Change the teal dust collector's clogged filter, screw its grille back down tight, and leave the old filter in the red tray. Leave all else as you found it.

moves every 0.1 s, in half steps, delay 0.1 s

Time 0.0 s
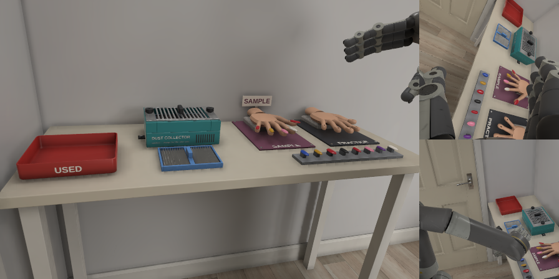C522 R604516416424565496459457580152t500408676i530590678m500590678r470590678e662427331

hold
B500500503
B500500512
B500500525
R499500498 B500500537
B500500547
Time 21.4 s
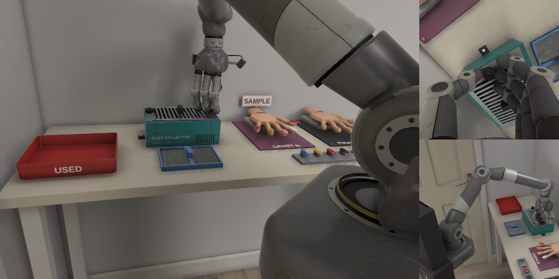C522 R508558474500600500465500406023t500476676i530520678m500522679r470519678e502468377

R500500500500450500500t500509496i500497498m500495498r500496498
R499500498500426500500t500511496i500496498m500494498
R501500497500406500500i500495499m500493498r500495499
R501500497500396500500t500510497m500492498
R501500497500396500500
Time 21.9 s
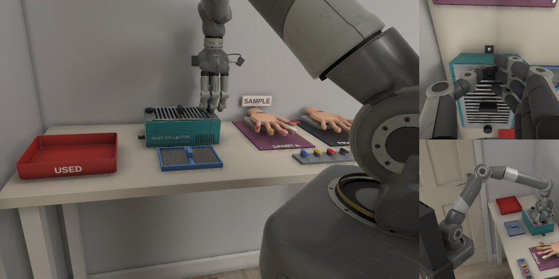C522 R508558474501600500530500405021t500478675i530515676m500521678r470515677e508463378

R501500497500396500500t500510497
R501500497498394501500r500499500
R501500497498394501500t500510497i500499500m500491497
R501500497500396500500r500499500
R502500496500396500500m500490497
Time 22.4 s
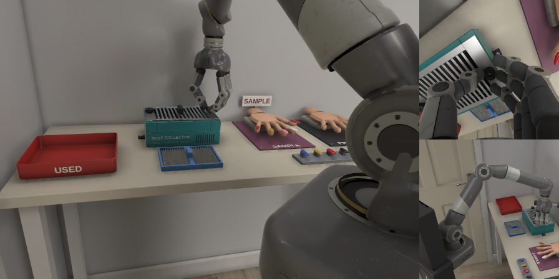C522 R508558474500600500597500475020t500479675i530514676m500522678r470513676e518457380

R503500498500396500500i500499500r500499500
R503500498500396500500t500510497m500489497
R503500498500394500500
R502500499498396501500
R503500501498396501500
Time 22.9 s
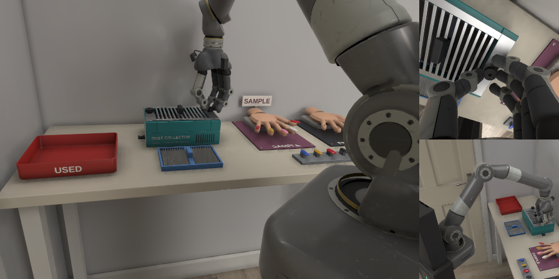C522 R508557473500600501573500569020t500479675i530513676m500523679r470512676e527453382

R503500501500396500500t500507498m500490497
R503500501500396500500i500501500m500491497
R503500501500396500500t500506498r500501500
R500500500500396500500t500505498
R500502500500396500500
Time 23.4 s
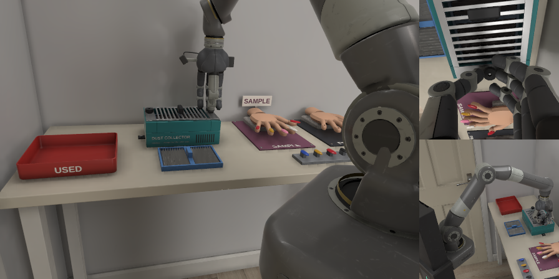C522 R508557473500600500471500596020t500479676i530513676m500522679r470512676e536451386

R500502500498394501500i500501500
R500500500498396501500t500507498m500490497
R500500500500396500500t500508497i500500501
R499500498500396500500i500499500r500499500
R499502498500396500500m500489497
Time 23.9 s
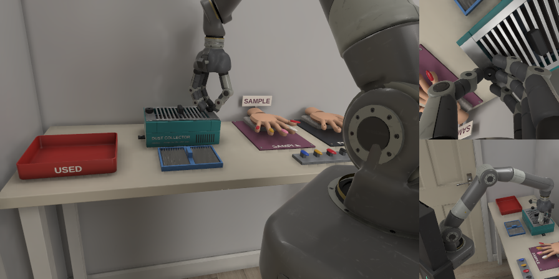C522 R509557473500600500406500535020t500479676i530514677m500522679r470513677e542451388

R499502498500396500500
R499500498500396500500
R499502498498396501500
R499502498498394501500
R499500498500394500500
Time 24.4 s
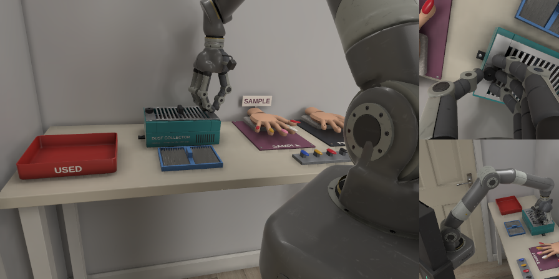C522 R509557474500600500420500440020t500478676i530513676m500522679r470512676e548452391

R498500497500396500500
R498502497500396500500
R499502498500404500500m500491497r500501500
R501502497499442498500
R501502497499480498500
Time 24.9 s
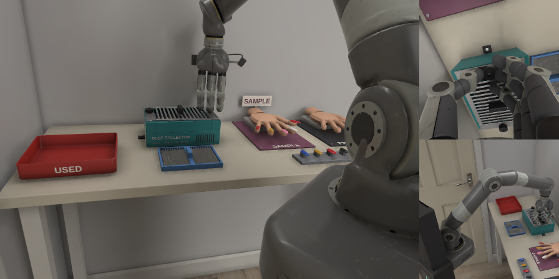C522 R508557474500600500501500400020t500478676i530513676m500521679r470512676e554453393

hold
hold
R500500500500500500500
hold
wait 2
R501500497500504500500t500508498m500492497r500499500
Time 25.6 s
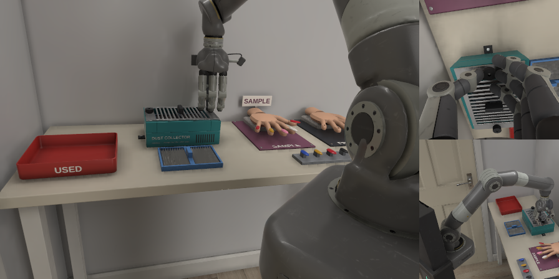C522 R508557474501600500506500400020t500478676i530513676m500521679r470513677e554453394

R501502497498510501500t500503499m500496499
R501502497498524501500t500499500i500501500m500501500r500501500
R501502497500544500500t500498500i500502500m500502500r500503500
R501502497500572500500t500497500i500504500m500503500r500504500
R499502498500594500500t500497500i500505500m500504500r500505500
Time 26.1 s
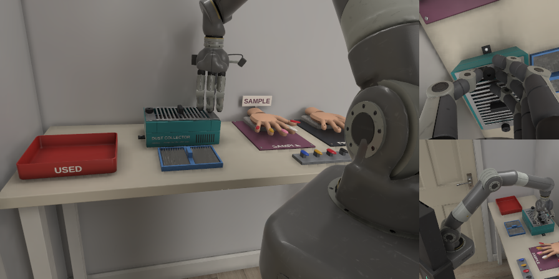C522 R508557473500600500479500402024t500475676i530514676m500523679r470514676e553452393

R500500500500604500500t500494500i500510501m500505500r500510501
R500498500500606500500i500509501r500510501
R500498500500606500500t500498499i500507501m500502499r500508501
R500500500500604500500i500504501r500505501
R500500500500604500500t500501500
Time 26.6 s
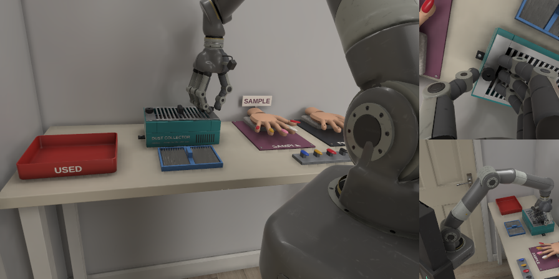C522 R508557473500600500406500465034t500470676i530525677m500527678r470525678e546451390

R500500500500606500500
R500500500500606500500i500501500
R500500500499604498500
R502498499499604498500
R500500500500606500500
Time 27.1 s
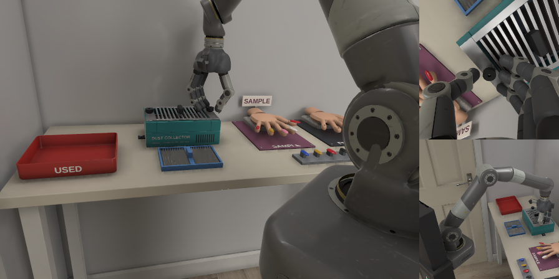C522 R508557473500600500415500552034t500471676i530527678m500527678r470527678e541451388

R500500500500606500500
R500500500500604500500
R500500500502604499500
R500500500502606499500
R500500500500606500500
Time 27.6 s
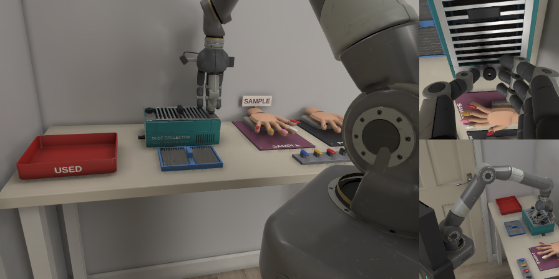C522 R508557473500600500500500600034t500471676i530527678m500528678r470527678e534452385

R500500500500604500500
R500500500500604500500
R499500498500604500500
R500500500500604500500
R500500500500606500500
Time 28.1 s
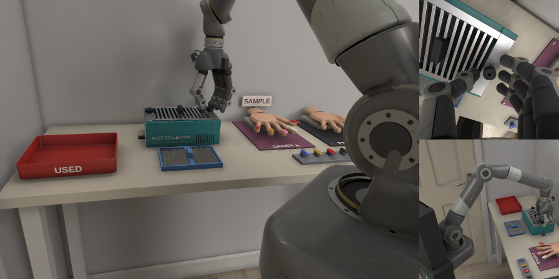C522 R508557473500600500590500544034t500471676i530527678m500528678r470527678e525454382

R500500500500606500500
R500500500499604498500
R500500500499604498500
R500500500502604499500
R500500500502604499500
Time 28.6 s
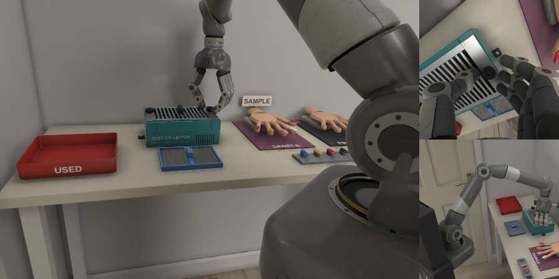C522 R508557473500600500584500446034t500471676i530527678m500528678r470527678e515458379

R500500500500606500500
R500500500500606500500
R500500500500604500500
R500500500500604500500
R500500500500598500500
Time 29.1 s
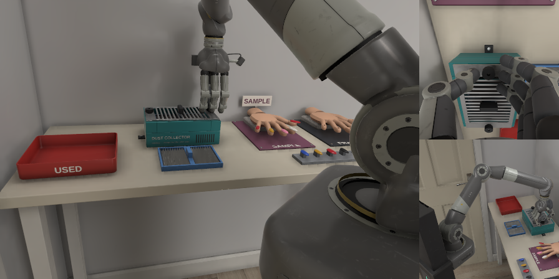C522 R508557473500600500508500400034t500471676i530527678m500528678r470527678e506464377

R500500500500560500500
hold
hold
hold
R500500500498498501500t500505500i500496500m500496500r500496500
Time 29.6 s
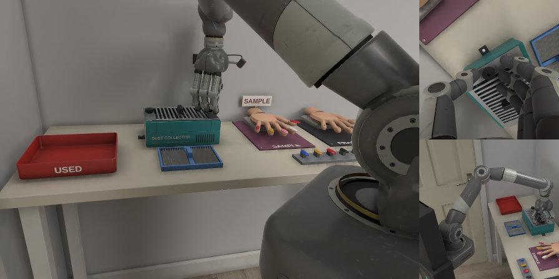C522 R508557473500600500462500407034t500471676i530527678m500528678r470527678e501469377

R500500500498496501500t500506500i500495500m500490500r500495500e498506504
R500500500500496500500r500495500e491510501
R499500498500496500500t500506500i500495500m500495500r500495500e492508498
R500500500500492500500t500501500i500495500m500501500r500495500e497504499
R500500500500488500500t500503499i500499500m500498500r500499500
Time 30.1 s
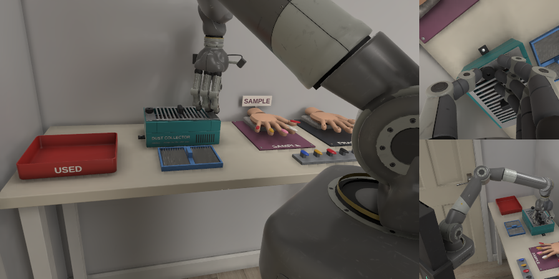C522 R508557473500600500465500406023t500475677i530522678m500521678r470522678e500470377

R499500498500472500500t500507497i500499499m500495498r500499499
R500500500500450500500t500511496i500498499m500492498r500497499e524476503
R500500500500426500500t500513495i500497498m500492497r500496498
R499500498500406500500t500512496i500497499
R499500498500396500500i500497499m500491497r500497499
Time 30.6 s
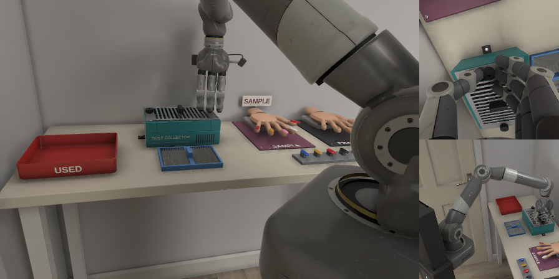C522 R508557474500600500503500400021t500477676i530518677m500521678r470517677e505466378

R499500498500394500500
R501500497500396500500r500499500
R501500497500396500500m500490497
R501500497500396500500
R501500497500396500500
